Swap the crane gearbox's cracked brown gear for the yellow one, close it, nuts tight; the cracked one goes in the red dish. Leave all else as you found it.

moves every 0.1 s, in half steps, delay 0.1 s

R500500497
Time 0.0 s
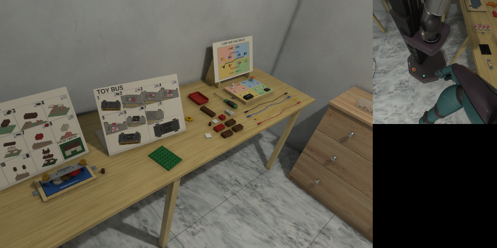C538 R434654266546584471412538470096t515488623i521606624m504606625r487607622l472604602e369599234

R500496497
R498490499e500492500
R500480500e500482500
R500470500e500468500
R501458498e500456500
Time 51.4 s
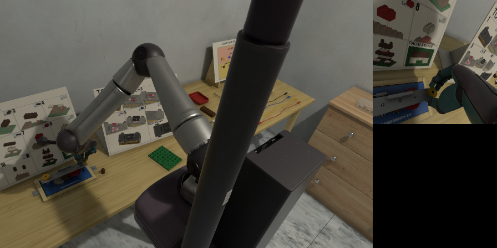C538 R424696428501600500490500599018t516531624i524563625m506563625r490542556l478542551e483582429

R506496500500384503500e574468528
R506496500500384503500
R504496501499386502500e578480529
R504496501499386502500
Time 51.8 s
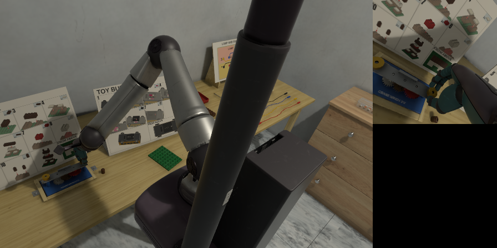C538 R424696428501600500434500575017t515531624i524563625m506563625r490543556l478542551e494576433

R503496503499386502500
R505496504500386503500
R503496503499386502500
R503496503499386502500
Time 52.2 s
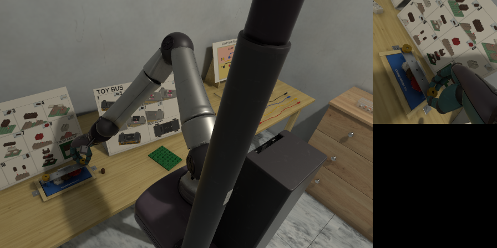C538 R424696428501600500403501524017t515531624i524563625m506563625r490543556l478542551e503573435

R502496504499386502500
R502496504499386502500
R503498503499386502500e475534507
R503498503498386499500
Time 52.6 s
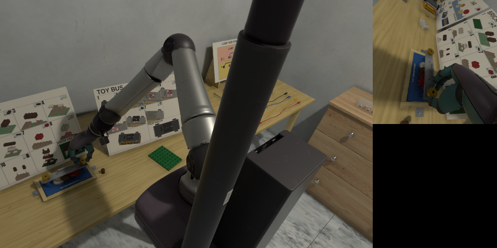C538 R424695428500600500407500464018t514531624i524563625m506563625r490543556l478542551e505574436

R502498501498386499500
R500496500498386499500
R500498500497386500500
R500498500499386502500
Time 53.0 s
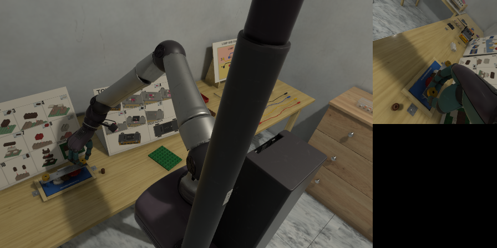C538 R424695428500600500444500417018t514531624i524563625m506563625r490543556l478542551e498581437

R500498500500386500500
R500498500500386500500
R498496499500386500500
R498498499498386499500
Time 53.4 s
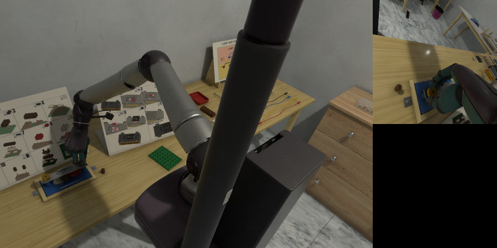C538 R424695428500600500502500400018t514531624i524563625m506563625r490543556l478542551e488589435

R498498499500386500500
R500498497501386498500t502518493
R500498497500390500500
R500494497501420498500
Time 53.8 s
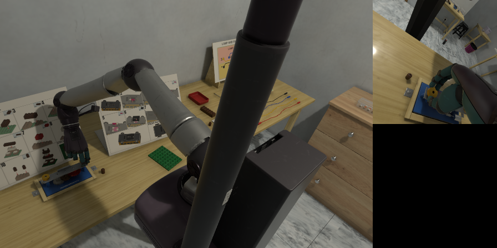C538 R424695428500600500559500419018t514531624i524563625m506563625r490543556l478542551e477595429

R500490497500452500500
hold
hold
hold
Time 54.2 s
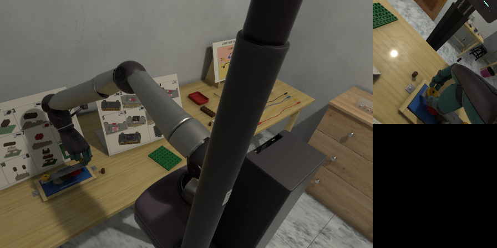C538 R424694428500600500579500439017t514531623i524563625m506563625r490543556l478542551e472595424

hold
R503496500500542500500t503518494m499490496
R503494500500584500500
R504492501500620500500
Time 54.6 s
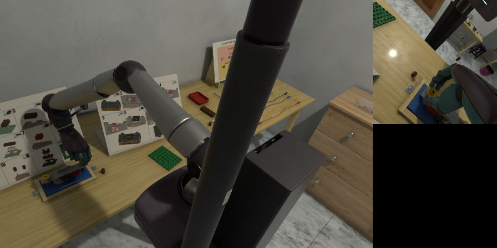C538 R424694428500600500574500433017t515531623i524563625m506563625r490543556l478542551e472595424

R503492500500634500500
R503492500498638499500
R503492500498640499500
R503492500497642500500
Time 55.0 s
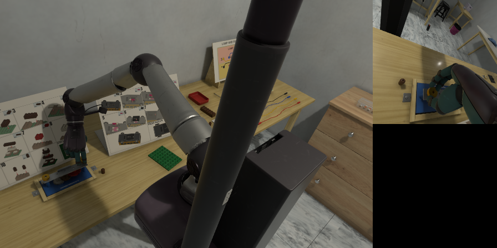C538 R424693428500600501515501401017t516531623i524563625m505563625r490543556l478542551e482591432

R504492501499642502500t500518494m501492496
R506492500499642502500
R506492500499642502500e575428502
R507492498500642500500
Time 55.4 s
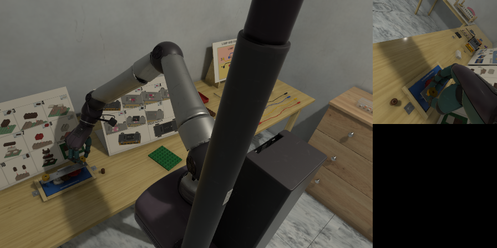C538 R424693428501600500444500417017t515531623i524563625m506563625r490543556l478542551e497582437

R508492497500640500500
R519494485500628500500
R532494470502614501500
R550498448503598500500
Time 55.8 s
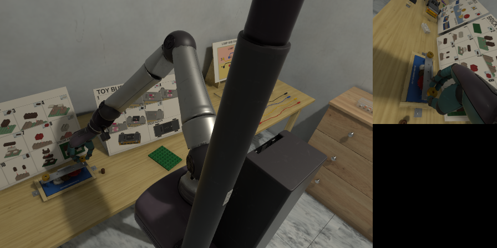C538 R425692427500600499403500475017t515531623i524563625m506563625r490543556l478542551e505572435

R568504429501588498500
R579518413501582498500
R586532405501578498500e520580544
R584542404500576500500
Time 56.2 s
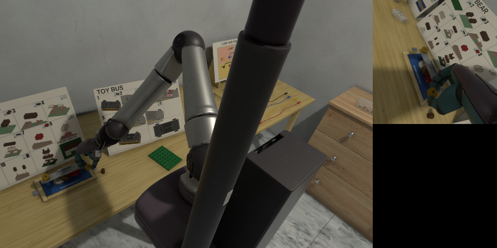C538 R434693417500600499403501523017t515531623i524563625m506563625r490543556l478542551e511572437

R579546410502576501500
R571548419502576501500
R560548428503574500500
R546548445501558498500e435618501
